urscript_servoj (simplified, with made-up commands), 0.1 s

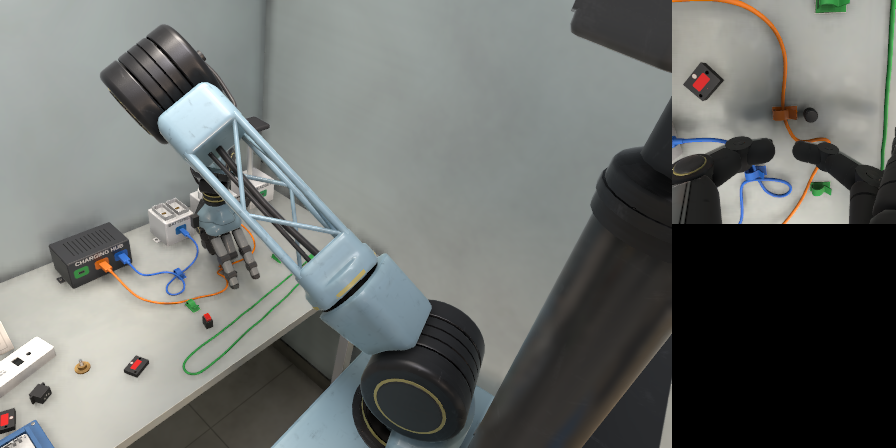R joints -12 55 -42 100 -130 -45 -46, 707 -210 55, 0 0 -100, -99 17 0, 18, tips 0 -22 158, 30 125 157, 0 19 160, -30 124 157. Torso joints 538. Base. Camera -38 425 879, 43 -69 -58, -79 -60 12
servoj([-0.2060, 0.9633, -0.7330, 1.7510, -2.2652, -0.7919, -0.8022])
rq_move(224)
set_thumb([0.000, -0.022, 0.158])
set_index([0.030, 0.125, 0.157])
set_middle([0.000, 0.019, 0.160])
set_ring([-0.030, 0.124, 0.157])
set_torso([0.538])
set_base([0.000, 0.000, 0.0000])

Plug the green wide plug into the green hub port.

servoj([-0.2102, 0.9553, -0.7325, 1.7675, -2.2481, -0.7651, -0.8013])
rq_move(225)
set_index([0.030, 0.124, 0.157])
set_middle([0.000, 0.020, 0.160])
